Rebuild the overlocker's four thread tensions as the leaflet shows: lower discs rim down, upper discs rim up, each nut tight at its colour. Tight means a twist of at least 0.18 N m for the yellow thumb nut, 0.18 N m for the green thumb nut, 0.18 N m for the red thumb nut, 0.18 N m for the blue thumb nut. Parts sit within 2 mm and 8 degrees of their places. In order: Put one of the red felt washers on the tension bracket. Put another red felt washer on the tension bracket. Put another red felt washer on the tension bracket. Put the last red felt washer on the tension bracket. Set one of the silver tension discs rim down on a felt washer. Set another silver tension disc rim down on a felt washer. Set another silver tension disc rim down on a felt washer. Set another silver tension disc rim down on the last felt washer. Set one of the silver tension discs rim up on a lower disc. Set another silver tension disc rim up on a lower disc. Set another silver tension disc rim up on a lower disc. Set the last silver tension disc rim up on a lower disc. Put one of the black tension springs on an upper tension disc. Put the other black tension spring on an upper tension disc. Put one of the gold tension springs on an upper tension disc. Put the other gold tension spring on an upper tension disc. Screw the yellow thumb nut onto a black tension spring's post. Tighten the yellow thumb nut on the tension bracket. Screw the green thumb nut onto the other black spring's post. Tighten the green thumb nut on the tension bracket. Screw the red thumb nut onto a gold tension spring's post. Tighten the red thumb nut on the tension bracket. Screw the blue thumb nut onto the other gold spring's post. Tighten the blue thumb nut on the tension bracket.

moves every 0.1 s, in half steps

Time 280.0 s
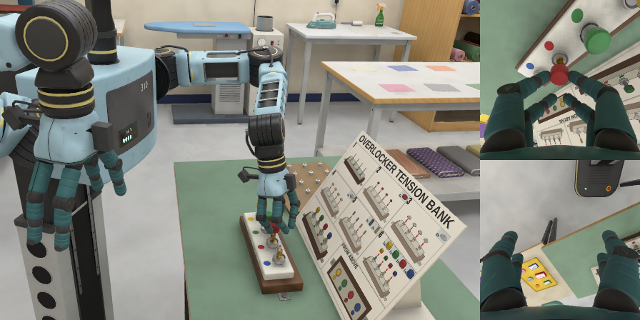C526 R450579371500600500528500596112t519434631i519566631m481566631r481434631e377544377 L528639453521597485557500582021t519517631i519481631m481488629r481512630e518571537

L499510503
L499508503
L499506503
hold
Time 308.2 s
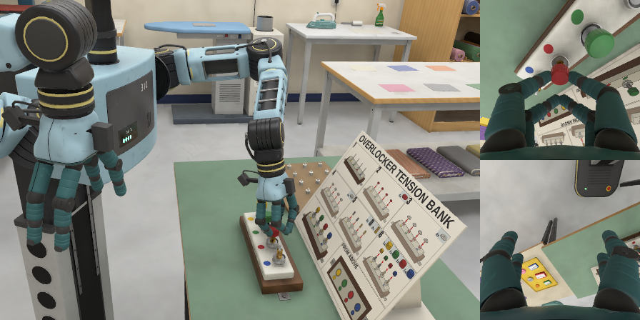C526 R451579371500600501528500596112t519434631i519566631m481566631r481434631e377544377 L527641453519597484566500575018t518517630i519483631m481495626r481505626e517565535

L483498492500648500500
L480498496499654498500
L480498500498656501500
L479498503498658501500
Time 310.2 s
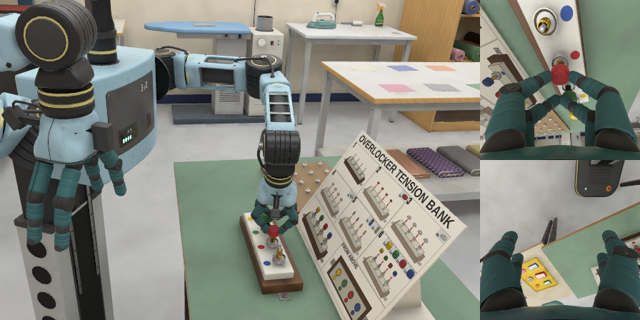C526 R450579371500600500528500596112t519434631i519566631m481566631r481434631e377544377 L525641460506597525403500523018t519517630i519483631m481495626r481505626e516573521

L512498497502622499500
L509498496502608499500
L508498494500600500500
L506498495500598500500
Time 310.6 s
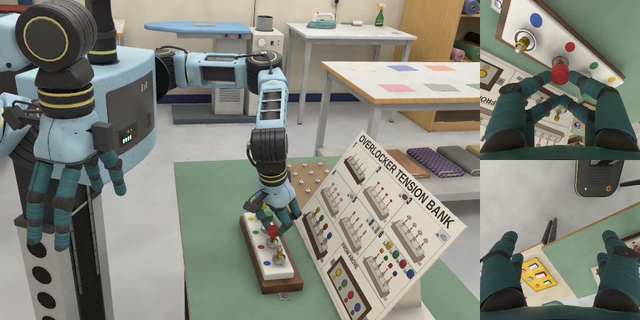C526 R450579371500600500528500596112t519434631i519566631m481566631r481434631e377544377 L527641459519597517432500574018t519517630i519483631m481495626r481505626e517571523

L506498493500592500500
L503498496500568500500
hold
hold
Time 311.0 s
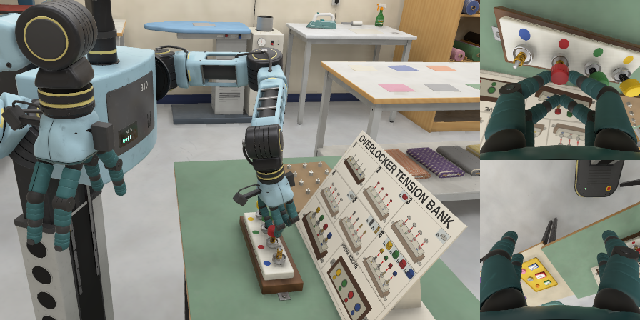C526 R450579371500600500528500596112t519434631i519566631m481566631r481434631e377544377 L528641457524597510461500592018t519516630i519483631m481495626r481505626e517570526

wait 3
Lt499485494i501525488m500513493r500487493
Lt500495498i500509497m500504498r500496498
Lt500501500i500499500m500499500r500501500
Lt500503500i500497500m500497500r500503500
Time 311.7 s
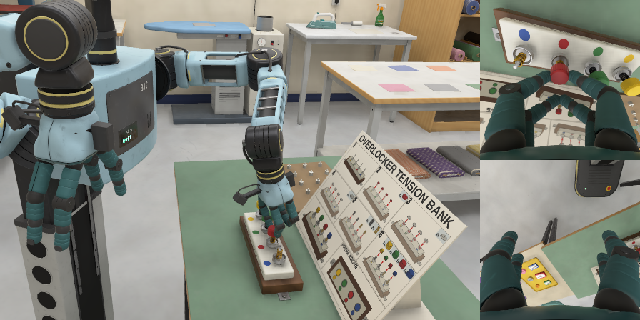C526 R450579371500600500528500596112t519434631i519566631m481566631r481434631e377544377 L528641457524597510462500593020t520517630i519481631m481494627r481506627e517570527

L498498501t500505500i500495500m500495500r500505500
Lt499507500i500495499m500489502r500511502
Lt499504500m500487503r500513503
L499498503t499502501i500498500m500489504r500512504
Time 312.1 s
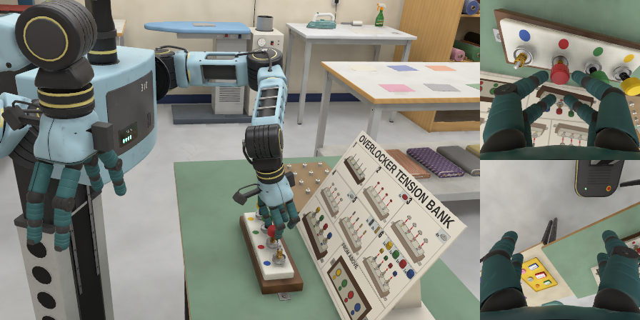C526 R450579371500600500528500596112t519434631i519566631m481566631r481434631e377544377 L528641457524597510463500593032t519524630i519476631m481485628r481515628e517570527

Lm500492502
Lm500495501r500505501
L499496503t500501500i500499500m500496501r500504500
L499484503r500503500
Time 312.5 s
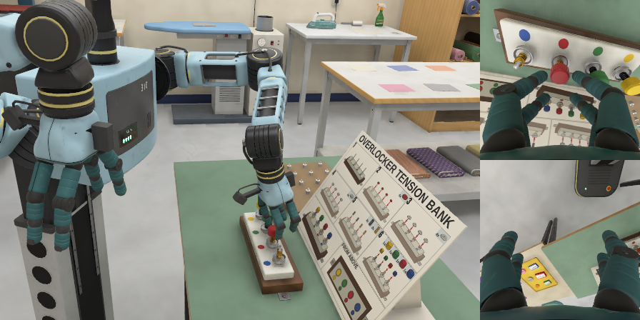C526 R450579371500600500528500596112t519434631i519566631m481566631r481434631e377544377 L528641457524597510463500593033t519524631i519475631m481477630r481523631e517570527

L497468504
L497456512500496500500
L493452523500490500500
L488460541500478500500
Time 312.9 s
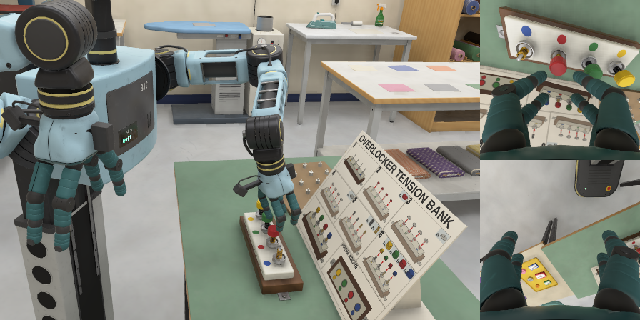C526 R450579371500600500528500596112t519434631i519566631m481566631r481434631e377544377 L528635458524597510461500592034t519525631i519475631m481475631r481525631e517567528

L485474562500466500500
L478494594500444500500
L477506624500422500500
L477516648501400502500
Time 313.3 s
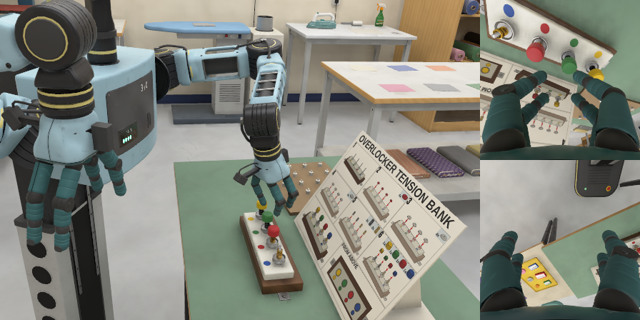C526 R450579371500600501528499596112t519434631i519566631m481566631r481434631e377544377 L525633468522597514444501583035t519525631i519475631m481475631r481525631e517566538

L480522660501386502500
L488526663501374502500e478512626
L499528662503366501500e469516621
L514530655503362501500e460518621
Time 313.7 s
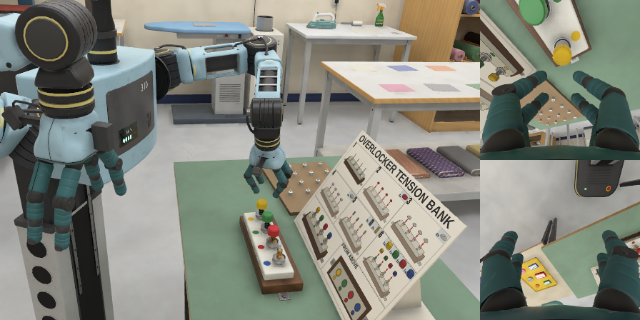C526 R450579371500600501528499596112t519434631i519566631m481566631r481434631e377544377 L523636495508597524404501527035t519525631i519475631m481475631r481525631e514567557

L528530648504358503500e453524615
L546532635501356502500e451522598
L564532625501356502500
L581532610503358501500
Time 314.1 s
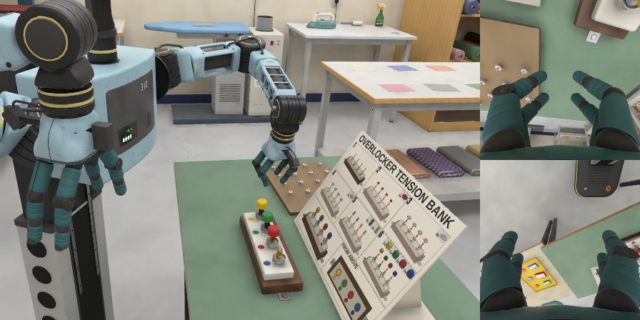C526 R450579371500600501528499596112t519434631i519566631m481566631r481434631e377544377 L527641515490597523408500461035t519525631i519475631m481475631r481525631e507571574

L595530597503362501500
L610530583502366499500
L620530571502370499500
L628530559501380497500
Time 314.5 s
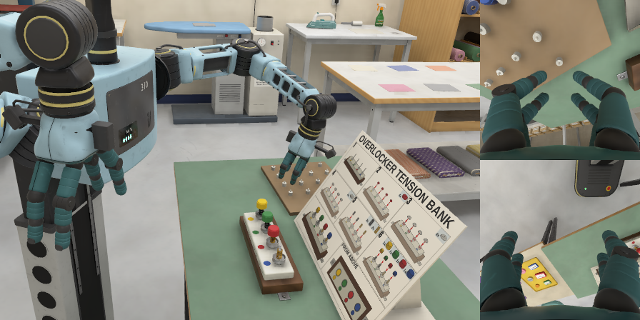C526 R451579371500600500528500596112t519434631i519566631m481566631r481434631e377544377 L544646531474596508468499405035t519525631i519475631m481475631r481525631e504574578

L629528547501392497500
L618524535501412497500
L600520524501432497500
L571518515503454496500
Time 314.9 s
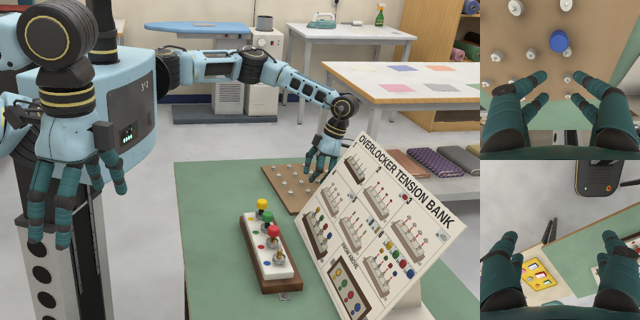C526 R451579371500600500528500596112t519434631i519566631m481566631r481434631e377544377 L561650537473596495516500401035t519525631i519475631m481475631r481525631e509578570

L546516509503472496500
hold
L512504501500494496500
hold
